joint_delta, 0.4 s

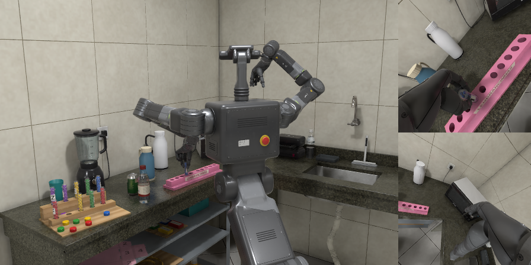R joints 125 63 -71 102 -88 107 -142, 392 -331 538, 0 0 -100, 100 0 0, 96, tips 15 -12 123, 21 106 124, 4 106 125, -13 107 122, -28 104 102. L joints 98 23 -123 108 45 -67 110, 476 74 101, 1 0 -100, -99 -11 -1, 17, tips 15 -28 124, 24 -61 125, 6 -60 125, -10 -43 56, -22 -42 51. Torso joints 330. Base. Camera -1372 790 681, 90 -39 -19, -40 -92 -1

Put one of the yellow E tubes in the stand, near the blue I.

L533515519519546490469520t500508500i500489500m500488500r500503506l500502505 B500500500
